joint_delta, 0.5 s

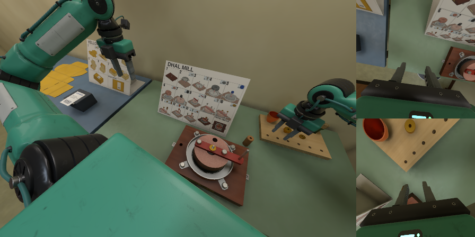R joints 95 38 -95 101 -86 87 -96, 587 -162 126, 0 0 -100, -38 -93 0, 37. L joints 136 88 -103 122 110 -116 48, 368 460 300, 0 0 -100, 17 -99 0, 53. Torso joints 562. Base. Camera 118 44 549, 54 36 -76, 56 -83 0

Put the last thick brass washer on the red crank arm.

R476513481336484475256500 L501499501498502498500500 T498 B500500500
